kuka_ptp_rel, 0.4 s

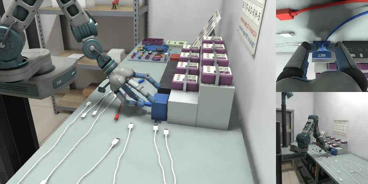R joints 75 -109 30 133 23 -22 -13, 533 -25 853, 70 3 -71, 47 73 50, 77, tips 0 -13 157, 14 0 158, 0 83 158, -87 0 158. Torso joints 576. Base. Camera 743 -795 1276, -26 86 -44, 96 28 -1

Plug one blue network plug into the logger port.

PTP_REL {A1 -0.82, A2 1.76, A3 0.62, A4 -1.37, A5 -0.74, A6 0.37, A7 -1.21}
GRIP(75.9)
SET_thumb({thumb_x 0.0, thumb_y -1.5, thumb_z -0.9})
SET_index({index_x -1.7, index_y 0.0, index_z -1.5})
